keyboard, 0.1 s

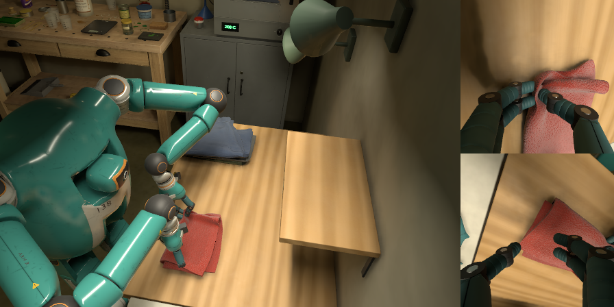R -126 880 548, 11 99 10, -37 -6 93, 46, tips 0 -32 145, 12 31 147, -12 31 147. L -135 950 749, 32 95 -6, 92 -32 -21, 1, tips 0 9 143, 12 -9 145, -12 -9 144. Base. Camera 1783, 2 66 75, 100 -3 0

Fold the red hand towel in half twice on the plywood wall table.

R> d3 f1 i1 e3 L> x1
